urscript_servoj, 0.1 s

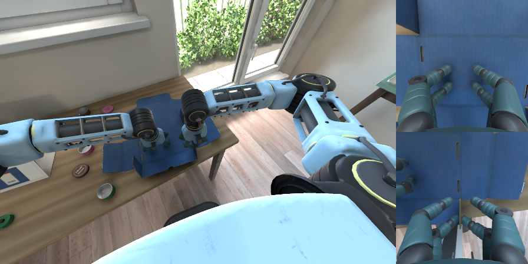R joints 80 43 -89 125 -106 88 -8, 382 -106 69, 11 0 -99, 0 -100 0, 29, tips 19 -23 131, 19 23 131, -19 3 125, -19 -11 131. L joints 92 24 -110 106 -109 70 -2, 452 42 23, 26 0 -97, 0 -100 0, 36, tips 19 26 131, 19 -26 131, -19 -26 131, -19 26 131. Torso joints 586. Base. Head -20 55. Camera 117 -25 535, 53 -20 -82, -35 -94 0
servoj([1.3918, 0.7508, -1.5532, 2.1754, -1.8426, 1.5443, -0.1449]) # right
rq_move(188) # right
set_thumb([0.019, -0.023, 0.131]) # right
set_index([0.019, 0.023, 0.131]) # right
set_middle([-0.019, 0.003, 0.125]) # right
set_ring([-0.019, -0.011, 0.131]) # right
servoj([1.6056, 0.4206, -1.9127, 1.8580, -1.9079, 1.2255, -0.0431]) # left
rq_move(174) # left
set_thumb([0.019, 0.026, 0.131]) # left
set_index([0.019, -0.026, 0.131]) # left
set_middle([-0.019, -0.026, 0.131]) # left
set_ring([-0.019, 0.026, 0.131]) # left
set_torso([0.586])
set_base([0.000, 0.000, 0.0000])
set_head([-0.3551, 0.9646])

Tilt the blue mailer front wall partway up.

servoj([1.4030, 0.7133, -1.5388, 2.0619, -1.8269, 1.5383, -0.2207]) # right
rq_move(186) # right
set_middle([-0.019, -0.009, 0.118]) # right
set_ring([-0.019, 0.001, 0.126]) # right
servoj([1.5917, 0.4174, -1.9264, 1.8538, -1.9290, 1.2115, -0.0330]) # left
rq_move(172) # left
set_middle([-0.019, -0.026, 0.132]) # left
set_ring([-0.019, 0.030, 0.132]) # left
set_base([0.000, 0.000, 0.0002])
